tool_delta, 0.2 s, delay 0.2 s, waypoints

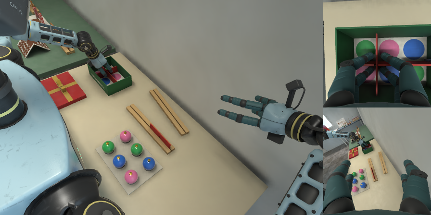R 244 388 362, -45 46 77, 89 30 35, 112, tips 19 -66 131, 19 66 131, -19 66 131, -19 -66 131. L -240 706 856, 26 93 27, 62 5 -78, 14, tips 19 15 131, 19 -15 131, -19 -15 131, -19 15 131. Base. Camera 743, 6 75 66, 100 -7 0

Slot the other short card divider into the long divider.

R500500500 L510500476500500500502t500501500i500499500m500499500r500502500 B500500500
